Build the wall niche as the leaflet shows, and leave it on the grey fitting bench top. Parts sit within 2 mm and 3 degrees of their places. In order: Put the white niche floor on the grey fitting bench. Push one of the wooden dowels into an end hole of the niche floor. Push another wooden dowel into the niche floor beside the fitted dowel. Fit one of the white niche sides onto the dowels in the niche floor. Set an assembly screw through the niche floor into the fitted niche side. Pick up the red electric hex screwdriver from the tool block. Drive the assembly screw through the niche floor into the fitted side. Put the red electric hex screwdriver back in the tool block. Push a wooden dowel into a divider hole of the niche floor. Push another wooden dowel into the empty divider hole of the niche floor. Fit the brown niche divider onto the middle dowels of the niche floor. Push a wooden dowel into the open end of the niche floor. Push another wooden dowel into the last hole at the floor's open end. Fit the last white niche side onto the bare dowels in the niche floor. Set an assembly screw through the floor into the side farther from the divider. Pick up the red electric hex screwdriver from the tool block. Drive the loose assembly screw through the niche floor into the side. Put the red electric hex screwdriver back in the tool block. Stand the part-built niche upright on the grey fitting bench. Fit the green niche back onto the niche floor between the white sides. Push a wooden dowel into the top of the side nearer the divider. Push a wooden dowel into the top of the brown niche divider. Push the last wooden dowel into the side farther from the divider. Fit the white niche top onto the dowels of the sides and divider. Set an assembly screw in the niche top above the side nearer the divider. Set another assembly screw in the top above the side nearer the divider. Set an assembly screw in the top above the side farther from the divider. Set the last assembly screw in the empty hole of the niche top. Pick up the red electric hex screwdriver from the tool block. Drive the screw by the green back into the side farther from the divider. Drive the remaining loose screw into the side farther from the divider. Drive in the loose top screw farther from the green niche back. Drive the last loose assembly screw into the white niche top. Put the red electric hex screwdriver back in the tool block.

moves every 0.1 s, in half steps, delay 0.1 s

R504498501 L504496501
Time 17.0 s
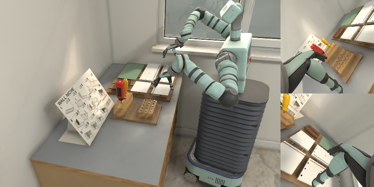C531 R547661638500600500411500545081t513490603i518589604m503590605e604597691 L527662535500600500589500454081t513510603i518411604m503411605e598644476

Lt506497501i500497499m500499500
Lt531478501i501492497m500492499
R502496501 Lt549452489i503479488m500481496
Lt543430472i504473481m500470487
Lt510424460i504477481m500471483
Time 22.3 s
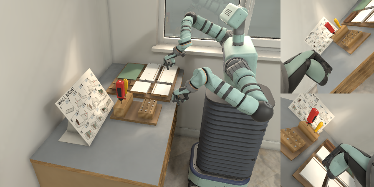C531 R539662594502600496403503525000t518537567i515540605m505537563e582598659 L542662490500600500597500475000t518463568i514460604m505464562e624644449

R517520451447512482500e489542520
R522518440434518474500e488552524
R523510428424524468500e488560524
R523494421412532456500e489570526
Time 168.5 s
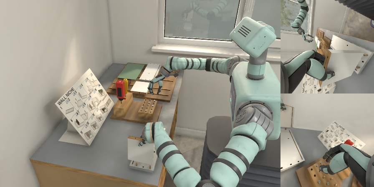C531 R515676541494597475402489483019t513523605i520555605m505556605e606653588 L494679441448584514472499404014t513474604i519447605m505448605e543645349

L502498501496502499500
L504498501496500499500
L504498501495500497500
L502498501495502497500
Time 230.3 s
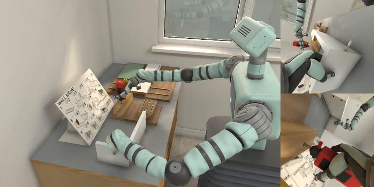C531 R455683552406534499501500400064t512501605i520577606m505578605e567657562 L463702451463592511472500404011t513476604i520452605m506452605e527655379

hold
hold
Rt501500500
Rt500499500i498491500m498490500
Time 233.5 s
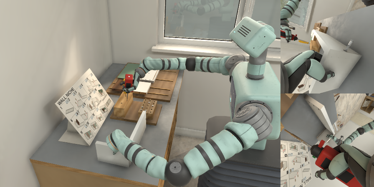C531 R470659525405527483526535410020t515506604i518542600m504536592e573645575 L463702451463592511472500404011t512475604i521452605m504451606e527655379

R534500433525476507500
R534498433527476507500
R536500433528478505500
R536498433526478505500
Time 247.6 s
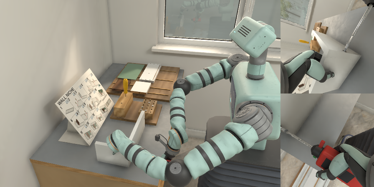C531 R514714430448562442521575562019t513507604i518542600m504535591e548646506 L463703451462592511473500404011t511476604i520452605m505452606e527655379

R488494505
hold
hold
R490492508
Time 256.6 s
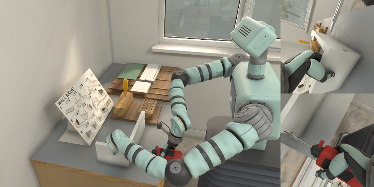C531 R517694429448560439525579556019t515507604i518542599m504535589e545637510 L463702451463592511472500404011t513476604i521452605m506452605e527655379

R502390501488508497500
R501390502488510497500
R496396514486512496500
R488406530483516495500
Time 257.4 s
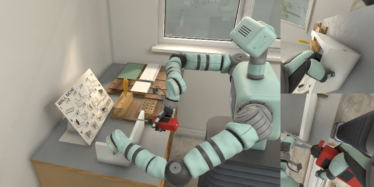C531 R510660441438548438541587527019t515507604i518542599m504535589e544619528 L463702451463592511473500404011t513476604i521452605m506452605e527655379

R466496576473522493500
R466496576475522493500
R466498574475524491500
R466498574475524491500
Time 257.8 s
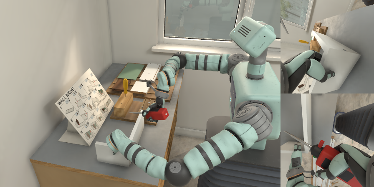C531 R502660458430540441549587501019t515507604i518542599m504535589e549627546 L463702451463592511473500404011t514476604i521452605m506452605e527655379

R466498574475522493500
R466498574475522493500
R466498574475522491500
R466496574475524491500
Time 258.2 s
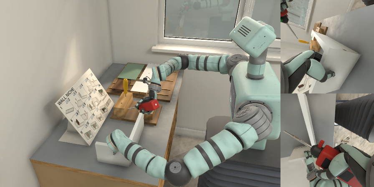C531 R493660475422533446552581475019t515507604i518542599m504535589e556634559 L463702451463592511473500404011t514476604i521452605m506452605e527655379

R466496574475524491500
R467496572475522493500
R467496572475522493500
R467496572475524491500
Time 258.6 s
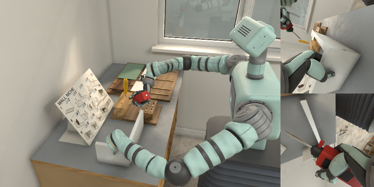C531 R485660492416529455551571451019t515507604i518542599m504535589e563639567 L463702452463592511473500404011t514476604i521452605m506452605e527655379

R465496571475524491500
R465496571475522493500
R467498572475522493500
R467498572475524491500
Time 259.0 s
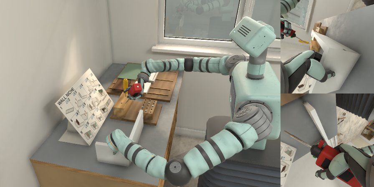C531 R476660508410526464544556430019t515507604i518542599m504535589e568644571 L463702452463592511473500404011t514476604i521452605m506452605e527655379

R467496572475524491500
R465496571475524493500
R465496569475524493500
R465496569475524491500
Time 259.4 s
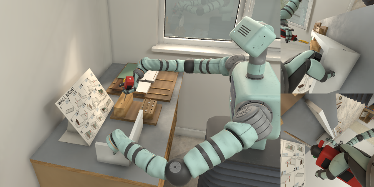C531 R468660525406526476533537413019t515507604i518542599m504534589e570647572 L463702452463592511473500404011t514476604i521452605m506452605e527655379

R465494569475524491500
R465494569475524491500
R467496570475522491500
R469498564475522491500
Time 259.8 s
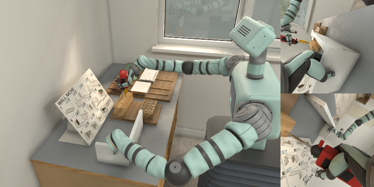C531 R459660542405528487519517403019t515507604i518542599m504534589e568648569 L463702452463592510473500404011t514476604i521451605m506452605e527655379

R476504543479522494500
R488512522481520495500
R498514506487514495500
R502510499491510496500
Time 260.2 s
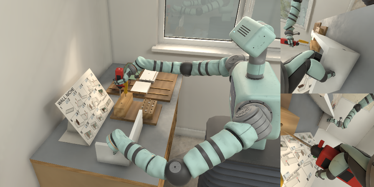C531 R454663551405532496504500400019t515507604i518542599m504534589e566649566 L463702452463592510473500404011t514476604i521451605m506452605e527655379

R503502497
hold
hold
hold
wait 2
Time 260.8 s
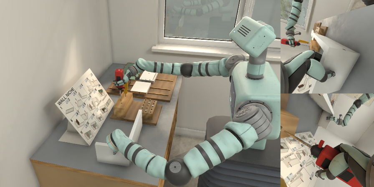C531 R454664551405533498501497400019t515507604i518542599m504534589e566650566 L463702452463592510473500404011t514476604i521451605m506452605e527655379

hold
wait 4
R503494495
R504494493
hold
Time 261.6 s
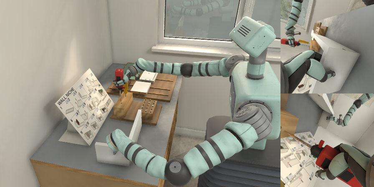C531 R454664551405533498501497400019t515507604i518542599m504534589e567650566 L463702452463592510473500404011t514476604i521451605m506452605e527655379

hold
R504504501499500498500
R505512503499500496500e492494498
R504510501499500496500
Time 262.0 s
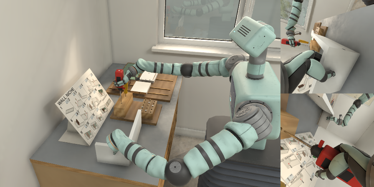C531 R454666551406534498501496400019t515507604i518542599m504534589e567651566 L463702452463592510473500404011t515476604i521451605m506452605e527655379

R501506498499500496500
R499504496
R500504494
R503504497
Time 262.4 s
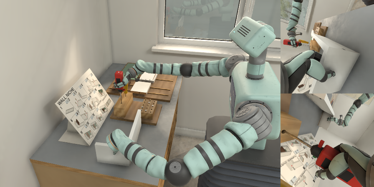C531 R454668551407535497501496400019t515507604i518542599m504534589e566650565 L463702452463592510473500404011t515476604i521451605m506452605e527655379

R504508499
R504510499
R504520499
R502534501
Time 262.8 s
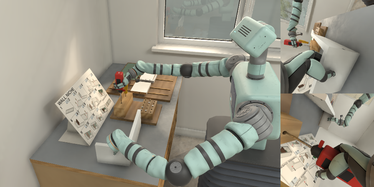C531 R454669551406535497501496400019t514507604i518542599m504534589e565651565 L463702451462592510473500404011t515476604i521451605m506452605e527655379

R499552502
R499570504
R494504507499500498500 L495500505
R489504510
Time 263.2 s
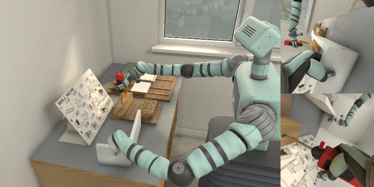C531 R455670549408538498501497400018t510508604i518542599m504534589e563650562 L465702450462592511473500404011t515475604i521451605m506452605e527655380

L492498508498500499500
hold
hold
Rt498505500 L504498499
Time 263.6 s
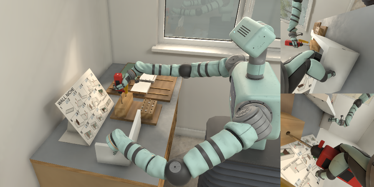C531 R453672551408538497501495400018t515507604i518541599m504534589e563650563 L463702451463592510473499404011t515476604i521451605m506452605e526655379

R507488498
R506482500
R504474499
R504470499
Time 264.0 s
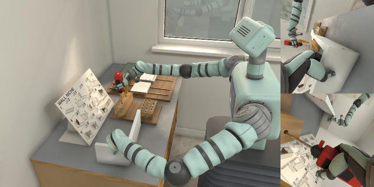C531 R453670551407537497501495400018t514508604i518541599m504534589e565651564 L463702451463592510473499404011t515476604i521451605m506452605e527655379

R505472497
R505474497
R504476499
hold
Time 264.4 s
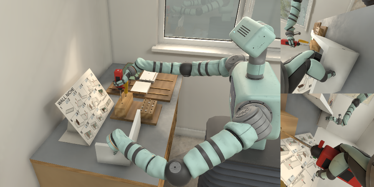C531 R454664551407537497501495400018t514508604i518541599m504534589e565649565 L463702452463592510473499404011t515475604i521451605m506452605e527655379

hold
R503496497
hold
hold
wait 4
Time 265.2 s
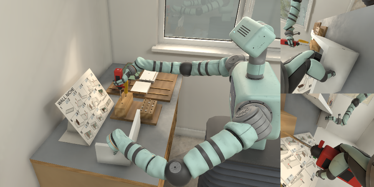C531 R454664551407537497501495400018t514508604i518541599m504534589e565649565 L463702452463592510473499404011t515475604i521451605m506452605e527655379

R508502500
R510510503500500500500
R510512503498500501500
R508510500
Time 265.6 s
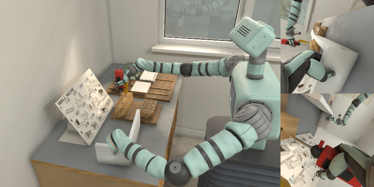C531 R454666552407536497501495400018t514508604i518541599m504534589e566650566 L463702451463592510473499404011t515475604i521451605m506452605e527655379

R505508497
R502504494
R501502496
R501504496
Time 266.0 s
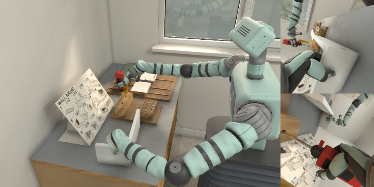C531 R455668552407536497501494400018t514508604i518541599m504534589e566652565 L463702452463592510473499404011t515475604i521451605m506452605e527655379

R503506497
R504508499
R504510499
R504514499
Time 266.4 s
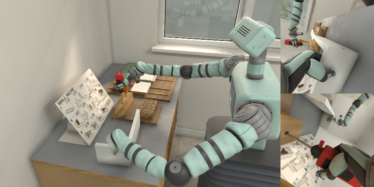C531 R455671552407536497501494400018t514508604i518541599m504534589e566652564 L463702452463592510473499404011t515475604i521451605m506452605e527655379

R502524499e491500485
R502532499e489502480
R503536497e487506478
R505536497e485506478
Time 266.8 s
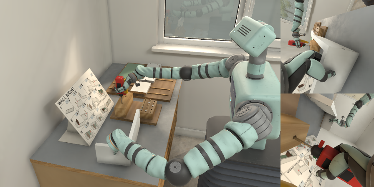C531 R454678552407536497501494400018t514508604i518542599m504534589e565654562 L463702451463592510473499404011t515475604i521451605m506452605e527655379

R502528499e485502479
R502516499e488498484
Re490496489 Lt504460476i494522488m498520487
R502498499
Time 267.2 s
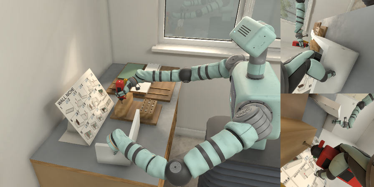C531 R454684552407536496501494400017t514508604i518541599m504534589e563655559 L463702451463592510473499404011t515475604i521451605m506452605e527655379

hold
hold
R502498499t499502500i499493496m500493494
Rt499500500i500499500m500499500
Rt500499500i500501500m500500499
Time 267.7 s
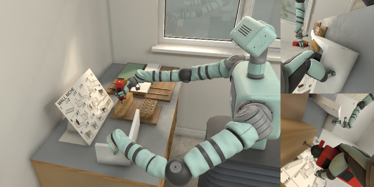C531 R454684552407536497501494400018t514508604i518542599m504535590e563655558 L463702451463592510473499404011t515475604i521451605m505452605e527655379

R502496499499500502500t500498500m500500499
Rt500497500i500500499m500500498
Rt500497500i500502500m500502500
Rt499494500i501518504m501521509
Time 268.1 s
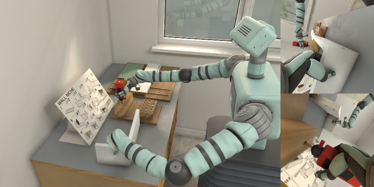C531 R454684552407536497501494400024t514505604i519546600m504538592e563655558 L463702451463592510473499404011t515475604i521451605m505452605e527655379

Rt498490500i502530504m501532512
Rt499485499i501539501m501541509
Rt499485497i500528499m501530504
Rt499489497i500510500m500515502 Lt503460477i495522489
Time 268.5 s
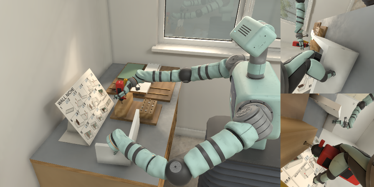C531 R454684552407536497501494400072t513492604i520581605m505574604e563655558 L463702451463592510473499404011t515475604i521451605m505452605e527655379

Rt499494497i500498501
Rt500498499
Rt500501499
Rt500503500
Rt500505501
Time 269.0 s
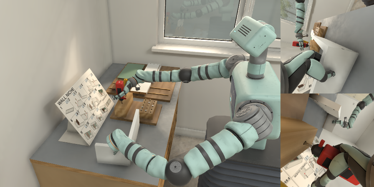C531 R454684552407536497501494400081t512486601i520583605m505583605e563655558 L463702451463592510473499404011t514475604i519451605m505452605e527655379

Rt501507503
R513492499t501508503 L504496499501498502500
R529486499t501509503 L511492499502498509500
R545480502t500504502 L515488498502496515500
R556476500t500499501e559516553 L519482497503494519500
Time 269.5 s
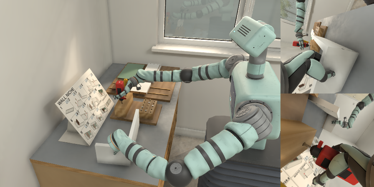C531 R457683552407536497501494400076t513495604i520583605m505583605e567658562 L464702451460591510474499404011t514475604i519451605m505452605e528655377

R560474501t499498500 L523482498503496519500
R560476501t499500500 L521484499503496519500
R549478501 L519488499505496520500
R537484499t500501500 L519490497505496520500
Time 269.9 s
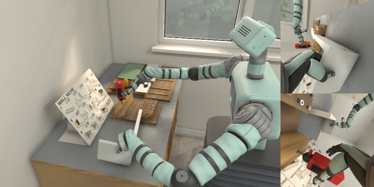C531 R469678552407536497501494400076t513494605i520583605m505583605e581660574 L467699451447584510478497403011t514475604i519451605m505452605e532656370

R523488500 L522490495503494519500
R510492501 L521490497505494520500
R504496499 L521492497505496520500
L524492496506496518500
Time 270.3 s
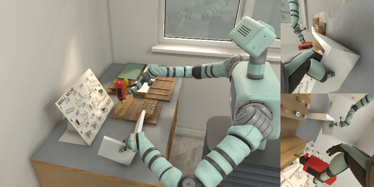C531 R474676552407536497501494400075t513496605i520583605m505583605e587660577 L471698451435575510482498402011t513475604i519451605m505452605e537659365

L524494496506496518500
L523494498505496520500
L524494496505496520500
L522494495503498519500
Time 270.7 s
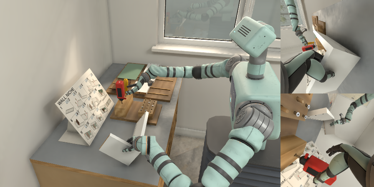C531 R474676552407536497501494400075t513495605i520583605m505583605e587660577 L476697450424564511485499401011t513476604i519452605m505452605e544665361

L522496495503498519500
L524496494503500519500
R502496499 L524498494503500519500
L523498492503498521500
